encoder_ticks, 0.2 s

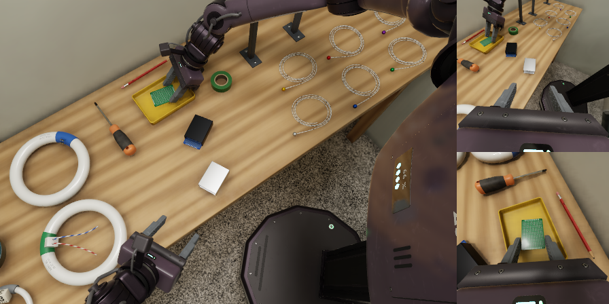R joints 24 47 -43 56 -35 4 -144, 554 -378 22, 49 32 -81, 54 -84 0, 49. L joints 67 38 -101 87 -40 26 -150, 422 19 158, -23 -71 -67, -95 31 0, 68. Torso joints 894. Camera 305 95 866, 6 -35 -93, -98 -18 0
2317,2586,1555,2681,1652,2094,413,49,2812,2484,896,3033,1590,2347,341,68,894

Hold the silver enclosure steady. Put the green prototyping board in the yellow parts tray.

2317,2587,1555,2682,1652,2094,413,64,2812,2484,896,3033,1590,2347,341,68,894
